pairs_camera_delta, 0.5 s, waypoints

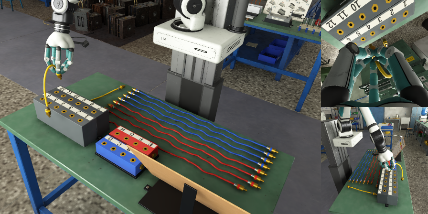R -411 -149 1109, -17 95 25, -41 17 -90, 13, tips 0 -15 142, 11 -6 146, 10 10 146, -10 10 146, -11 -6 146. Base. Camera 798, 6 -82 -57

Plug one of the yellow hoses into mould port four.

position x=+0 y=+0 z=+0 rotation rx=-0.1 ry=+0.0 rz=+0.0 grip=-13 thumb thumb_x=+0 thumb_y=+1 thumb_z=-1 index index_x=-14 index_y=+7 index_z=-9 middle middle_x=-10 middle_y=-11 middle_z=-8 ring ring_x=+11 ring_y=-11 ring_z=-8 little little_x=+15 little_y=+7 little_z=-9 | base forward=+0 left=+0 turn_left=+0.0
